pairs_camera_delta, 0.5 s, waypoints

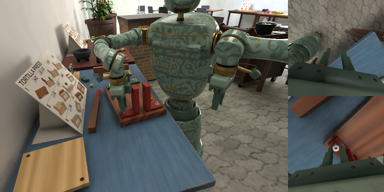R -89 48 718, 10 84 53, 11 -54 83, 20. L 267 28 603, 3 86 51, -65 40 -64, 36. Base. Camera 483, -3 -86 -51

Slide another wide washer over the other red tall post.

R: position x=+0 y=+10 z=+6 grip=-3 | L: position x=+0 y=+0 z=+0 | base forward=+0 left=+0 turn_left=+0.0
